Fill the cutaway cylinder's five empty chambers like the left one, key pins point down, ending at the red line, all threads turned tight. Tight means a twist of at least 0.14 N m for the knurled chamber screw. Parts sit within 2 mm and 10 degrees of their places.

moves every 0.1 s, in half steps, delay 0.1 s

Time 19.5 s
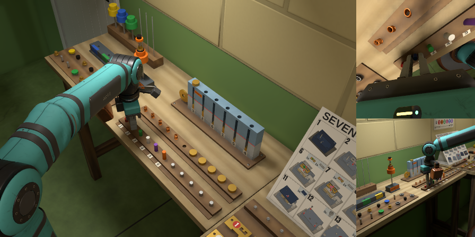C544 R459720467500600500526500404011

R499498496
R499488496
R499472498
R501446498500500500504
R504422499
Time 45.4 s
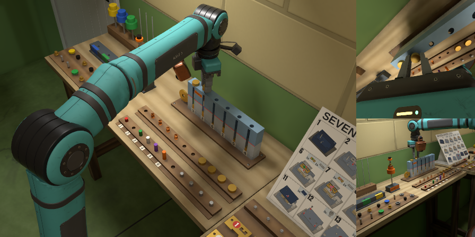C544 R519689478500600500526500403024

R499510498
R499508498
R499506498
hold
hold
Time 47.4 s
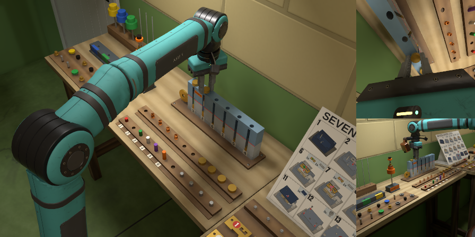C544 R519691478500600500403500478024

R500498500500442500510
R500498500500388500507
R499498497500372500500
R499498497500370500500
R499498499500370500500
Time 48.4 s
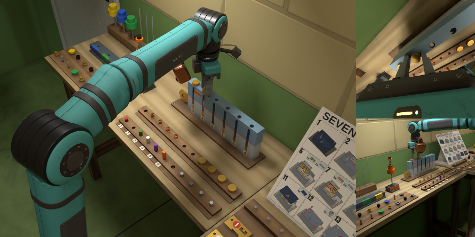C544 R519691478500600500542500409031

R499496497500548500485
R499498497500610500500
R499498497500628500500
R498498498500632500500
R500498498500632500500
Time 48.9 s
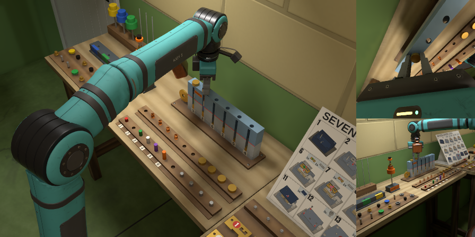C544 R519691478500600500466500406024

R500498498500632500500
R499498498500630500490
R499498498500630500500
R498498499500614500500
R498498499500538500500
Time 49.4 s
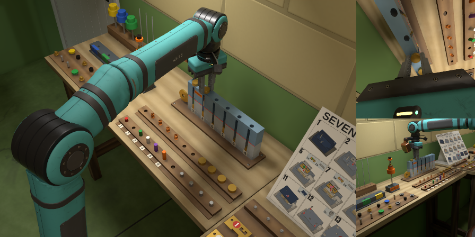C544 R519691478500600500403500476024

R498498499500456500510
R498498499500422500507
R498498499500432500500
R499498497500450500500
R500498497500456500500
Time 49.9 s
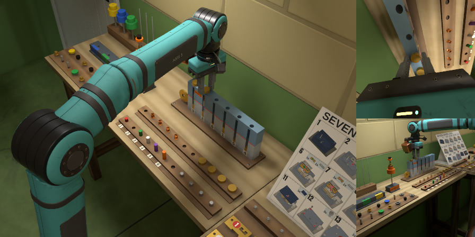C544 R519691478500600500425500434031

R500498497502458501500
R499496499501454501500
R499496499500430500500
R499496498500400500500
R499498498500378500500
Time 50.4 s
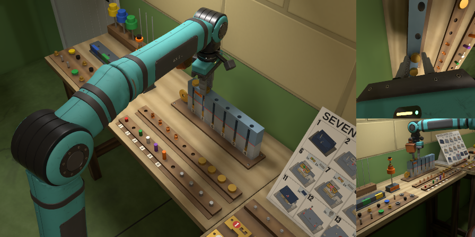C544 R519691478500600500471500404031

R499498498500372500500
R500498498500370500500
R500498498498380500500
R500498500498452500500
R498498499500542500485
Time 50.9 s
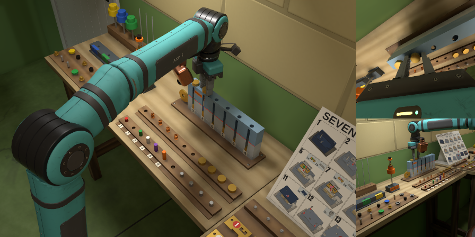C544 R519691478500600500548500412031

R498498499500606500500
R499498497500628500500
R498498498500632500500
R498498498500628500500
R498498498500602500500
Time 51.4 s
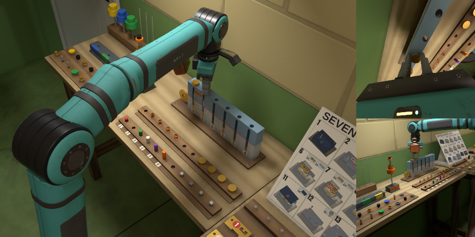C544 R519691478499600500450500413024

R497498499500572500500
R499496498500552500500
R499496498500544500500
R499496499500542500500
R499496499500544500500
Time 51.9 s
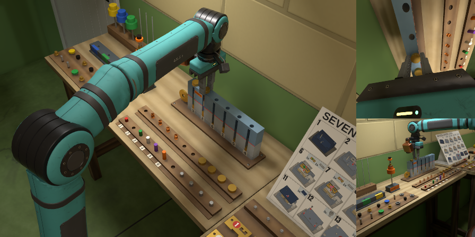C544 R519691478500600500422500438024

R498496499500568500500
R498498499500592500500
R498498499500546500500
R498496499500464500510
R498496500500398500507
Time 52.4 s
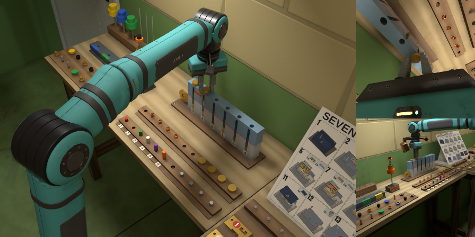C544 R519691478500600500406500467034

R500498500500374500500
R501498498500370500500
R500498497500368500500
R499498498500368500500
R497498499500370500500
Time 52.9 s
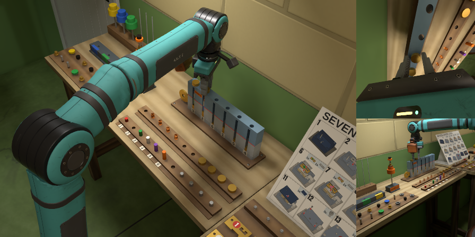C544 R519691478500600500479500402031

R498498498500370500500
R498498498500376500500
R498498498500444500500
R500498500500534500485
R500498500500602500500
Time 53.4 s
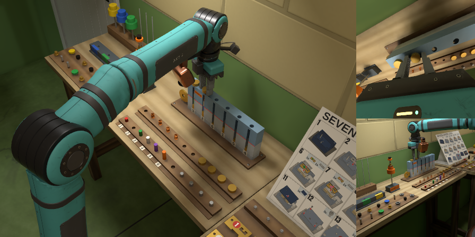C544 R519691478500600500539500408031

R499496497500626500500
R498498498500630500500
R498496498500632500500
R498496498500632500500
R499498498500632500490
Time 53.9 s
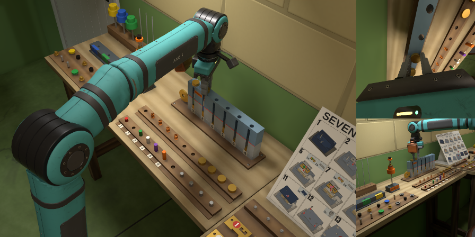C544 R519691478500600500442500419024

R499496498500630500500
R499496499500626500500
R498496499500592500500
R498496499500548500500
hold
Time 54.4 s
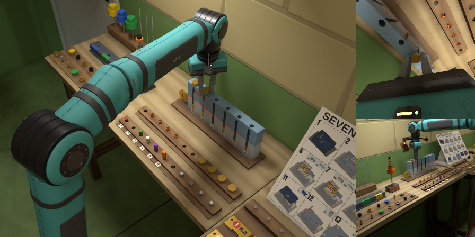C544 R519692478500600500401500487024

hold
R500496500500500500500
R500496500500498500510
R500496500500464500507
R498498500500418500500
R498498498500382500500
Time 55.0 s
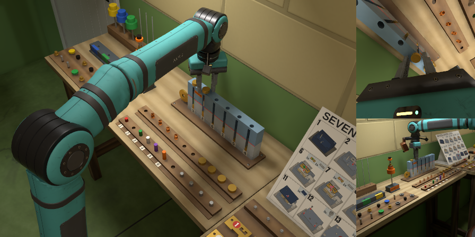C544 R519691478500600500405500468031

R499498497500370500500
R499498497500370500500
R499498499500370500500
R499498498500370500500
R499498498500370500500
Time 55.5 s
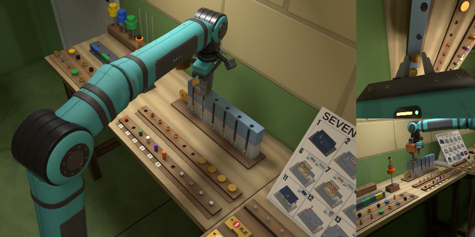C544 R519691478500600500479500402031

R500498498500370500500
R500498498500376500500
R498498498500444500500
R498498499498534499485
R498498499498602499500
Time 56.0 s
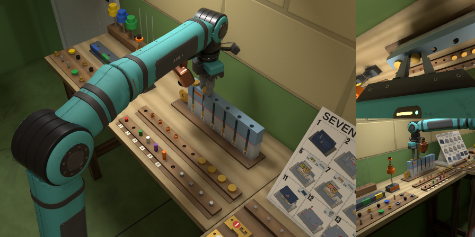C544 R519692478500600500545500411031

R498496499500626500500
R498498500502632500500
R500498498500632500500
R500498498500630500500
R499496498500630500500
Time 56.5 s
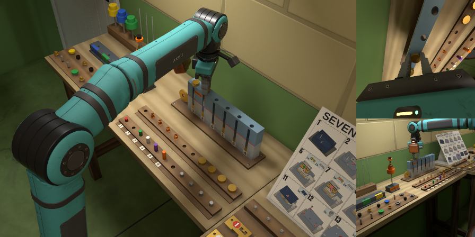C544 R519692478500600500442499419024

R499496498502630499500
R499496499501626499500
R498496499500556500500
R498496499500466500510
R500496500500398500507
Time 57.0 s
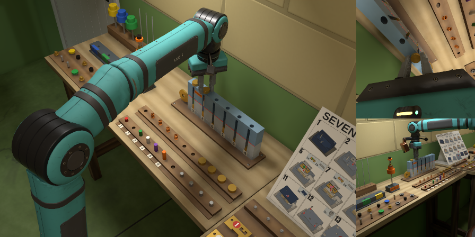C544 R519692478499600500406499467027

R498496499500374500500
R499498497500370500500
R499498499500368500500
R499498498500368500500
R499498498500370500500
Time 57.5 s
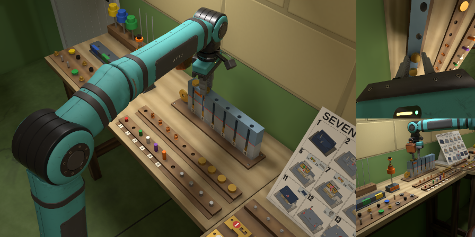C544 R519691478500600500469500405031

R500498498500370500500
R500498498500376500500
R498498498500444500500
R498498499500534500485
R498498499500602500500
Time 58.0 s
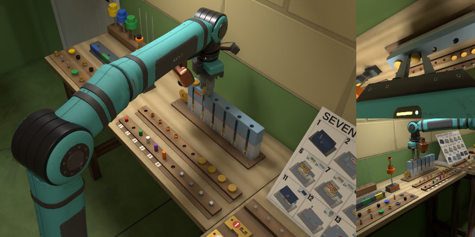C544 R519691478500600500545500411028

R498498499500626500500
R498498500500630500500
R500498498500632500500
R500498498500632500490
R499498498500630500500
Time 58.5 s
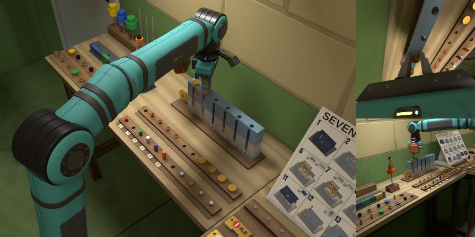C544 R519692478500600500442500419024

R499498498500630500500
R499498499500624500500
R498498499500556500500
R498498499500468500510
R498498500500398500507
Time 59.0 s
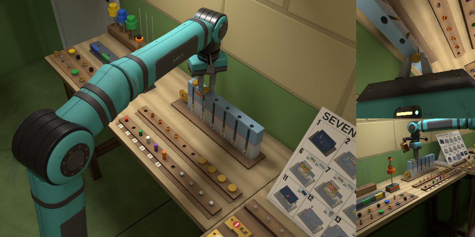C544 R519692478500600500404500473024

R498498499502374501500
R499498497502368501500
R500496497500370500500
R500498497500370500500
R499498498500370500500
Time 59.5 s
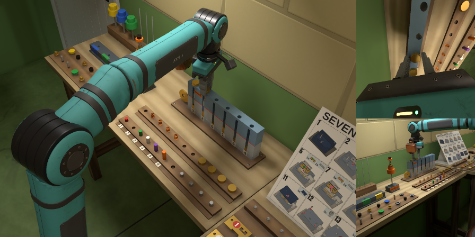C544 R519691478500600500479500402031

R500498498500368500500
R498496498500374500500
R498496500500444500500
R498498499500534500485
R500498500498604499500
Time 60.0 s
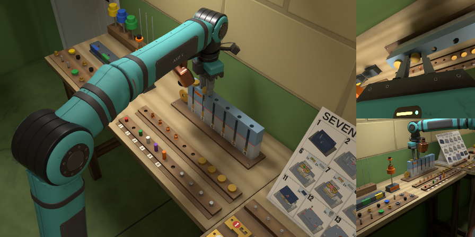C544 R519691478500600500539500408025

R498498499498628499500
R500498498500630500500
R500498498500630500500
R500498498500630500500
R499498498500632500500
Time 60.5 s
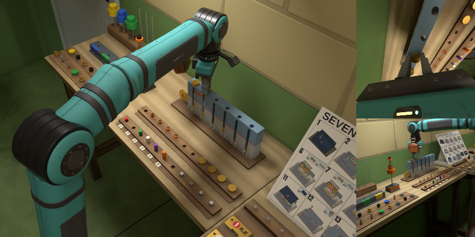C544 R519691478499600499451499413024

R499498498502632499500
R499498499501624499500
R498498499501556498500
R498498499500466500510
R500498500500398500507
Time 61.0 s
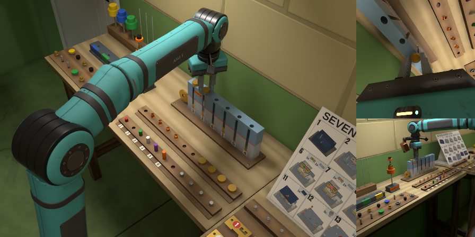C544 R519692478499600500406500467034

R500498500500374500500
R499498497501370498500
R497498497501368499500
R498498497500368500500
R499498498500370500500
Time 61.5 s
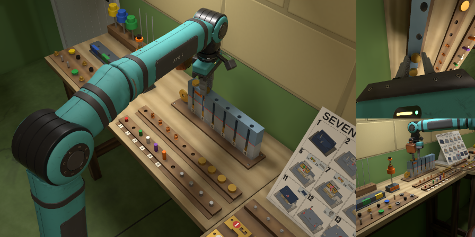C544 R519692478500600500469500405031

R500498500500370500500
R500496498500376500500
R498496498498444500500
R499498497498534499485
R498498499500602500500
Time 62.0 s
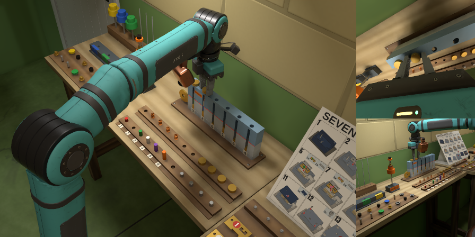C544 R519692478500600500539500408025

R498498499500626500500
R500498500500630500500
R500498498500632500500
R500498498502632500500
R499498498502630499500
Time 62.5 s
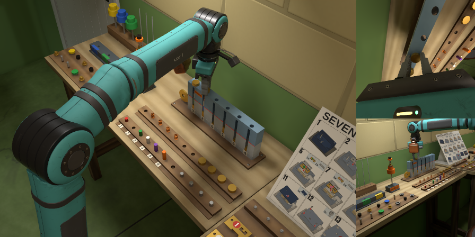C544 R519692478499600500450499413024

R499498498500630500500
R499498499500628500500
R498498499501594498500
R500498500501548498500
hold
